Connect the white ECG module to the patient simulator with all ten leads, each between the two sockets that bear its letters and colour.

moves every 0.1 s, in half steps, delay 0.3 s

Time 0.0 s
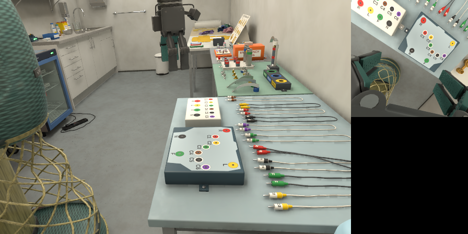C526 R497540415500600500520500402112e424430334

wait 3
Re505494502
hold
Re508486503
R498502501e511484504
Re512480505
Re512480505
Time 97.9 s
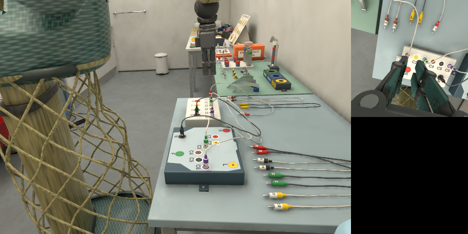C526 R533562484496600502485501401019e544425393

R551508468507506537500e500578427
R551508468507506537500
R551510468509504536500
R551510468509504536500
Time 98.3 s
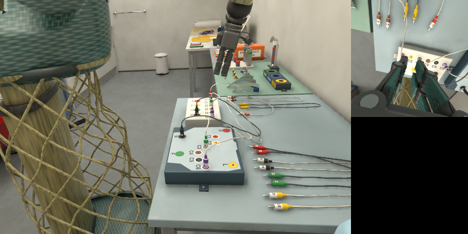C526 R544563476469595508481502402019e545440375

R549512469507504537500e500572482
R549516469507504537500e503576492
R546526471506504535500e504576503
R543534474506506535500
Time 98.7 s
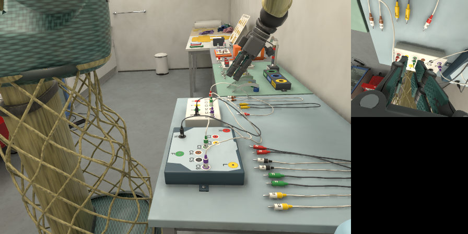C526 R555565469444582515477502403019e544456367

R532546480507504537500
R530550483509504536500
R518568487507504532500
R510576493508504530500e495600545
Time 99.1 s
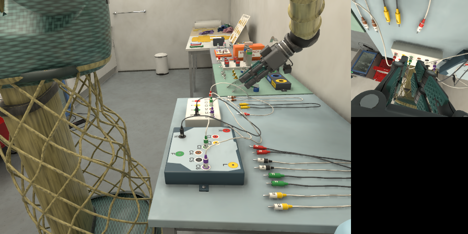C526 R565572463425562521473501404019e545473370

R503570496505504524500e492592542
R497560499504502518500
R495544503504502512500
R495526503501502506500
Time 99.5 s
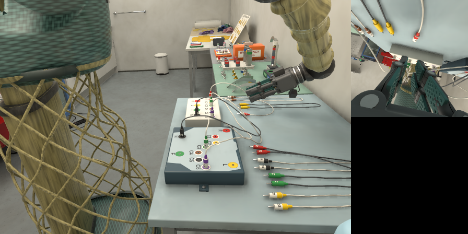C526 R568587460413542527470500405019e544494379

R498512501499500503500
hold
hold
hold
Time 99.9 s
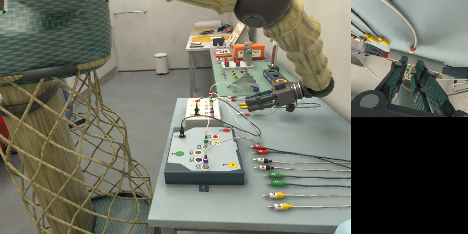C526 R567593460411535529469500405019e543501384

R492508506500502500500
R484518512500504500500
R484526512500504500500
R490526507
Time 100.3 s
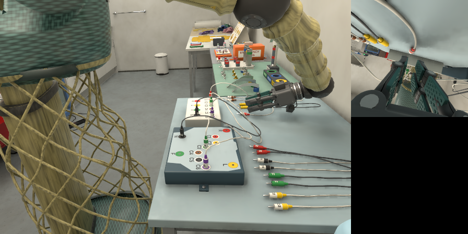C526 R567594461411535529469500405019e543501384

R495520503
R498510501
hold
R500500500
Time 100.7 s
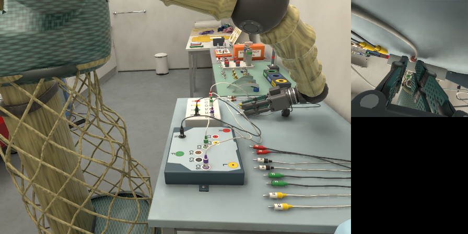C526 R564599462412535531467500406019e542504385

hold
hold
R500500500500502500481
hold
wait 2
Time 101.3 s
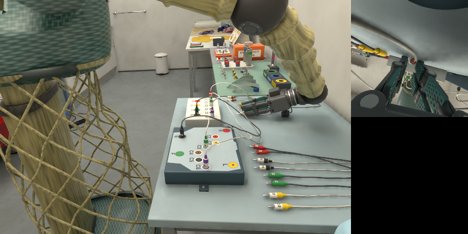C526 R564600462412535531466500406019e542505385

hold
hold
R500492500499500498500
R500476500e504486485
R498456501496500493500e503462465
